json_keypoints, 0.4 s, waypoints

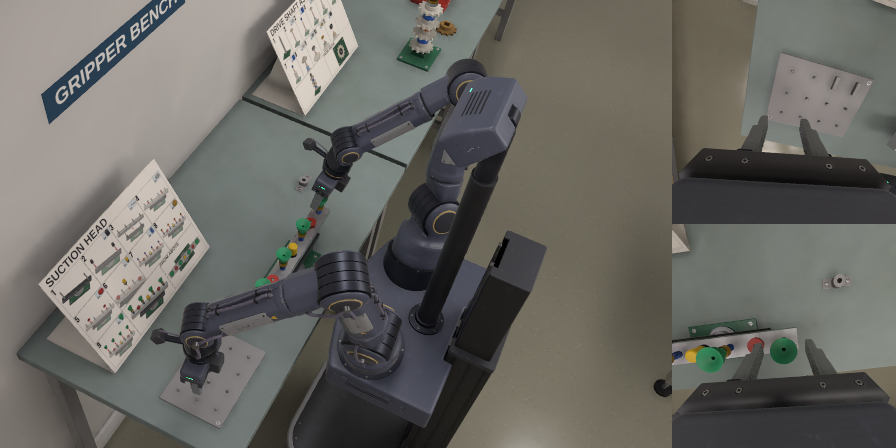R 350 -155 150, 21 -2 -98, -3 -100 1, 60. L 347 428 134, 0 0 -100, 17 -98 0, 45. Base. Camera -67 1016 1571, 19 -60 -77, -90 -43 12
{"right": {"points": [324.9, -153.3, 267.3, 350.9, -115.1, 149.5, 348.2, -195.2, 150.2]}, "left": {"points": [346.7, 427.8, 253.6, 352.5, 396.1, 133.6, 341.2, 460.2, 133.7]}, "base": [0.0, 0.0, 0.000]}

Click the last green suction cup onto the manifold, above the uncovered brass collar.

{"right": {"points": [321.4, -220.5, 340.7, 332.5, -180.8, 221.1, 331.6, -260.9, 221.2]}, "left": {"points": [346.5, 427.4, 253.9, 352.3, 395.7, 133.8, 341.0, 459.8, 134.0]}, "base": [0.1, 0.0, 0.000]}
